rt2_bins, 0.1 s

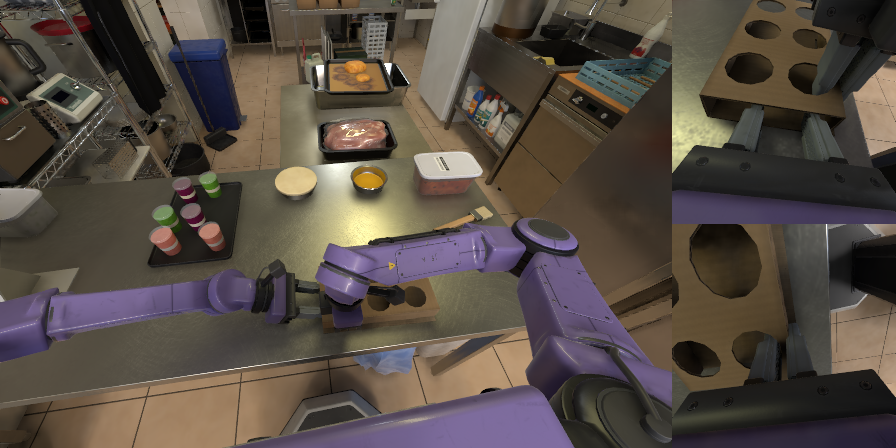R 302 -59 32, 0 -1 -100, -100 5 0, 13. L 354 -21 20, -4 -89 -45, -100 5 0, 45. Base. Head -10 51. Camera 120 -12 576, 63 -11 -77, -17 -99 0

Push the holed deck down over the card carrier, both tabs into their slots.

0 130 128 128 128 128 128 235 128 128 128 128 128 128 133 128 128 128 128 128
